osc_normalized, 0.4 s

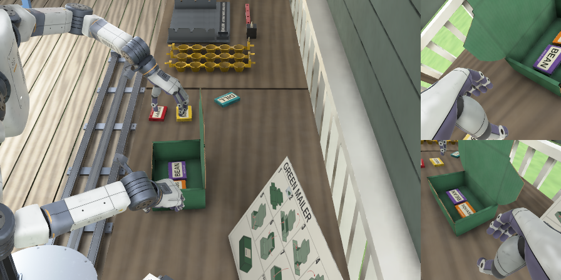R 456 -302 130, -20 37 -91, 88 47 0, 46, tips 15 16 124, 21 77 125, 4 77 125, -12 77 121, -28 80 109. L 542 146 127, 0 0 -100, -89 46 0, 74, tips 15 -3 125, 21 -91 125, 4 -92 126, -13 -91 121, -27 -93 108. Base. Camera 408 -1395 1135, 14 79 -59, 98 -18 -1

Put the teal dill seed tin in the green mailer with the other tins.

[0.000, 0.000, 0.000, 0.000, 0.000, 0.000, 0.04, 0.000, 0.000, 0.000, 0.000, 0.000, 0.000, 0.000, 0.000, 0.000, 0.000, 0.000, 0.000, 0.000, 0.000, 0.000, 0.312, 0.603, -0.019, 0.011, -0.002, -0.248, -0.55, 0.000, 0.000, 0.000, 0.000, 0.000, 0.000, 0.000, 0.000, 0.000, 0.000, 0.000, 0.000, 0.000, 0.000, 0.000, 0.000, 0.000, 0.000]
